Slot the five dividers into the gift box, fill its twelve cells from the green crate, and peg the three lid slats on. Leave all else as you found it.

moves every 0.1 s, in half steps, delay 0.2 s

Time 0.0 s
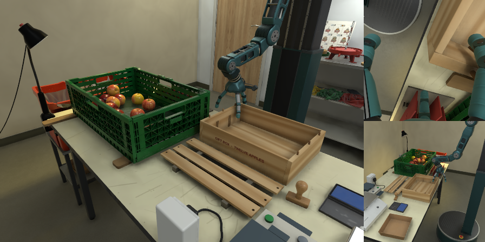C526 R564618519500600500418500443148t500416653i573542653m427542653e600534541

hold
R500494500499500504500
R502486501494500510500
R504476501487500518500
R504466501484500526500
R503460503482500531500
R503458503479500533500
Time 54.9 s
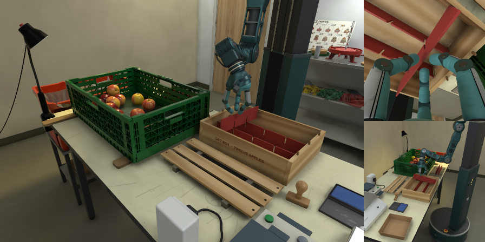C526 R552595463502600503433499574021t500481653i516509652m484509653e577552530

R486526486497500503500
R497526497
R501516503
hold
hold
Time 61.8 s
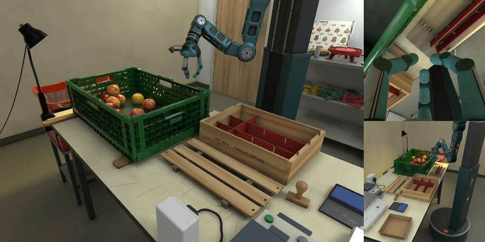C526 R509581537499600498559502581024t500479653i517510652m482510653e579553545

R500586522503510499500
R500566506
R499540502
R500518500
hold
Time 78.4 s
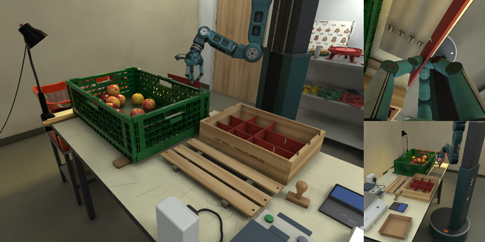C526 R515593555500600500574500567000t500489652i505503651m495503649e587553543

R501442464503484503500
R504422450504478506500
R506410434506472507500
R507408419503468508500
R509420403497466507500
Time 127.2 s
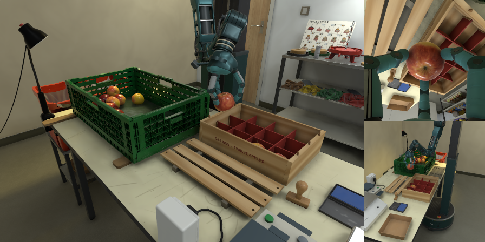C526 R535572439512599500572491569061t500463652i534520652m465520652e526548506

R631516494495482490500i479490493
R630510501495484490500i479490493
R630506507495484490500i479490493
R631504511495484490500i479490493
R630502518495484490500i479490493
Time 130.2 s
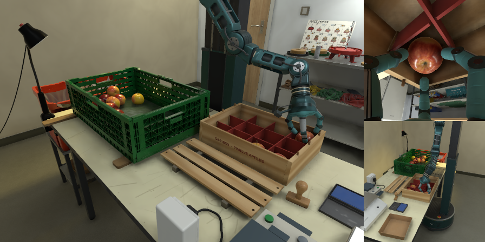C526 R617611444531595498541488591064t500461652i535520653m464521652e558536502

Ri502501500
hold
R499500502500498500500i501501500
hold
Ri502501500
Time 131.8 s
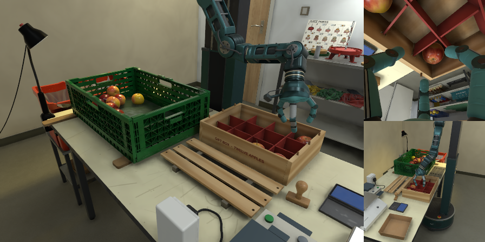C526 R602596438524597498548490587076t500455652i541523652m459524652e551540502

R374492475508518507500
R376488483508518507500
R376482489509518505500
R375476495509518505500
R376472500509518505500
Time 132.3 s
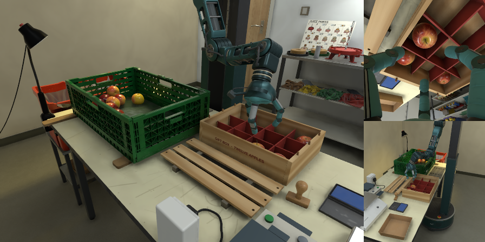C526 R567593430516599502562488577076t500455652i540523652m460523652e538543500

R378466505508518507500
R379462509506518507500
R379460514504518506500
R382460517504518506500
R383458521504518506500
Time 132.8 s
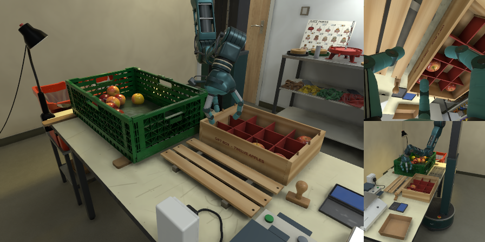C526 R529584431513599507576486563076t500455652i540523652m460523652e526545500

R382458528504520506500
R382462534502520505500
R384468539500520504500
R386478546502520505500
R387488553502522505500
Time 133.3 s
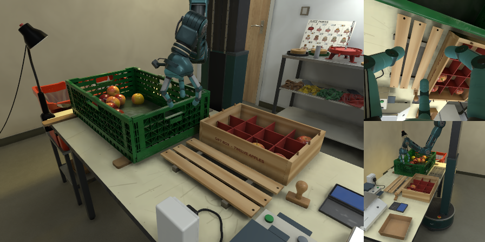C526 R500573438511599507586487549076t500455652i540523652m460523652e515545500

R388500562502522505500
R393508568502522505500
R397514572500522504500
R399518575500522506500
R403520581500522506500
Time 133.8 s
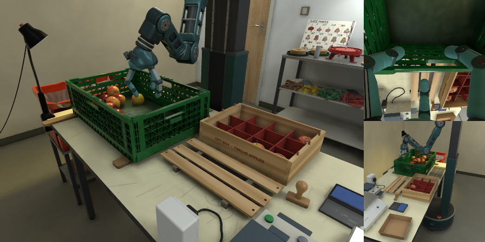C526 R466571456509599506596490528076t500455652i540523652m460523652e504547506

R406522584500522506500
R410526585500524506500
R411528586497524507500
R415532587496522509500
R421540588496520509500
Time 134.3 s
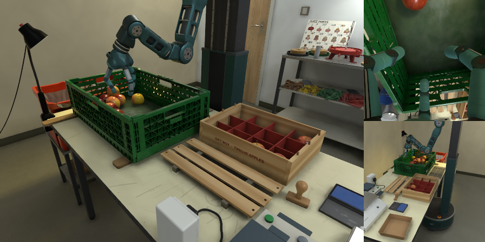C526 R440578479506600504600494506076t500455652i540523652m460523652e498548516

R442558568497516507500
R462572543498512506500
R482564519
R497546503
R501524498
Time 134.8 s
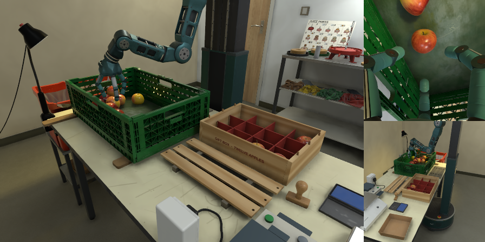C526 R423592497501600500600499491076t500455652i540523652m460523652e497550524

R501508498
hold
hold
R500518500t500499501
R499540502
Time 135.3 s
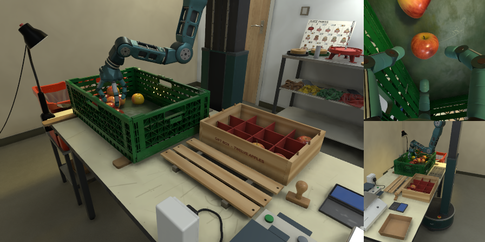C526 R423597497500600500600500491076t500455652i540523652m460523652e498550525

R499560504
R499572504
R500566504
R499548502
R500524500
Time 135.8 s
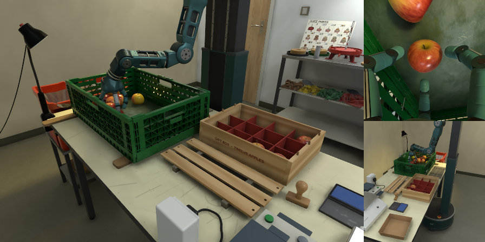C526 R423611498501600500600499491076t500453653i540523652m460523652e499550526

R501506498
hold
Rt500503500i498499500m502499500
Rt500506500i496497500m504498500
Rm504498500
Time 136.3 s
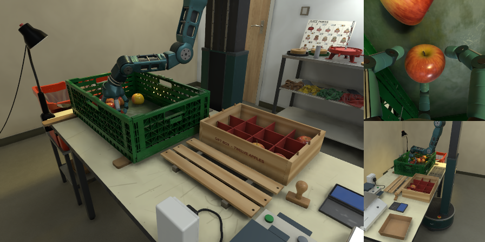C526 R423615498500600500600500491076t500454653i540523652m460523652e499550526

Rt500506500i496497500m504498500
Rt500506500i499500500m504498500
Rt500503499i497498499
Rt500509497i488493497m511494497
Rt500515495i481489494m518490494
Rt500517495i479488493m521488493
Ri480488494m520489494
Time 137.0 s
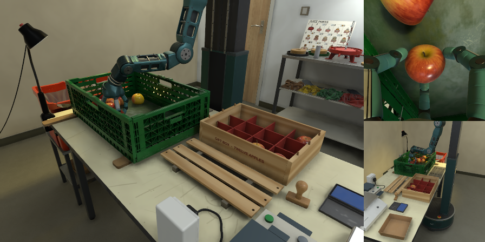C526 R423615498500600500600500491066t500460653i537521652m464521652e499550526

hold
hold
R500482500
R500462500
R503444497500498500500
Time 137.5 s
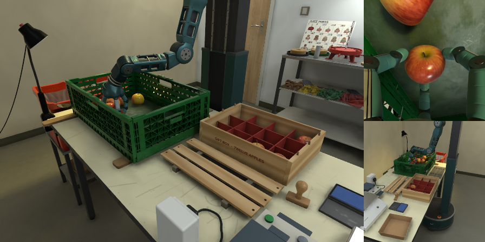C526 R423616498500600500600500491064t500461652i536521652m465520652e499550526

R509430486501496498500
R525426462505488498500
R543428437508478497500
R560432422508472495500
R571432420507470494500
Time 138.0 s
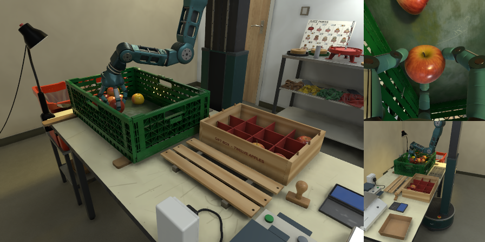C526 R426600494500600502600500495064t500461652i536520652m465520652e500550525

R579434423506472496500
R582436426506472496500
R587436429503470497500
R592438434501470496500
R596440438501472496500
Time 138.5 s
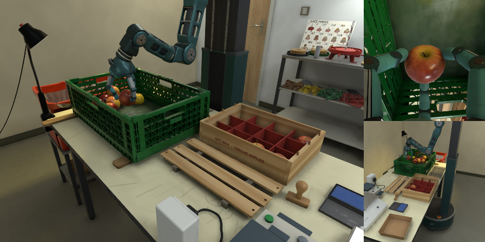C526 R445582473502600509598496522064t500461652i535520652m465520652e502549517

R601444442501472498500
R608452447499470497500
R613462451500470496500
R618476455500468496500
R621488458500468496500
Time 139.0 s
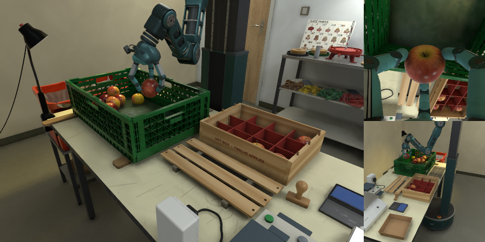C526 R472566457500599510588495548064t500461652i535520652m465520652e507548508

R623502464500468496500
R623512470500468496500
R625520475500468496500
R626522480499466497500
R625522486497466497500
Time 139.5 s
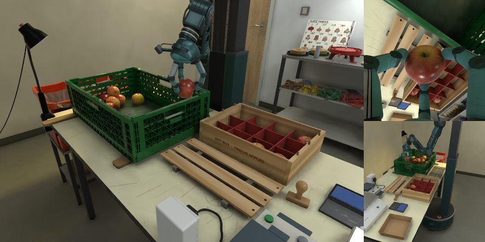C526 R505564446500599510569493572064t500461652i535520652m465520652e518547504

R626522488498468495500
R627520493498468495500
R628520496495468496500
R629520500493468495500
R629522504493468495500
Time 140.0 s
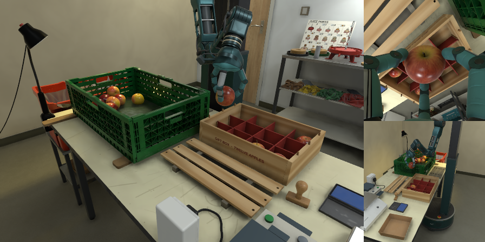C526 R540570442499600509543493590064t500461652i535520652m465520652e529547505

R626526507493468497500
R620530510493468497500
R599546510493474495500
R572560508495482496500t500515496i480490494m520490494
R539558504497490497500i480490494m520490494
